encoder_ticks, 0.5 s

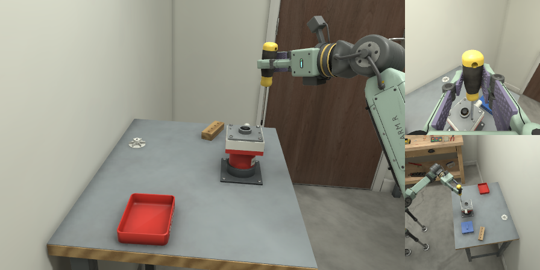R joints -43 86 43 115 92 60 -16, 709 -221 306, 49 -84 -24, -86 -50 0, 32. Torso joints 491. Base. Camera 942 513 473, -10 -90 -43, -100 9 4
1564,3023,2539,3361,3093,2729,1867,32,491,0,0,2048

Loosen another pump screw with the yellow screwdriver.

1719,2982,2445,2991,2674,2997,2409,0,488,0,0,2048
